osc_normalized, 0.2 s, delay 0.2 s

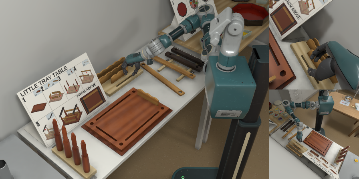R 457 -352 111, 18 -2 -98, 98 -12 18, 24, tips 15 27 124, 24 66 125, 6 66 126, -10 40 66, -22 39 59. Base. Camera 414 1136 1308, 1 -75 -66, -100 -2 1

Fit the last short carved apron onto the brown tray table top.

[0.082, -0.102, -0.005, -0.008, -0.020, -0.214, 0.50, 0.000, 0.000, 0.000, 0.000, 0.000, 0.000, 0.000, 0.000, 0.000, 0.000, 0.000, 0.000, 0.000, 0.000, 0.000, 0.000, 0.000, 0.000]
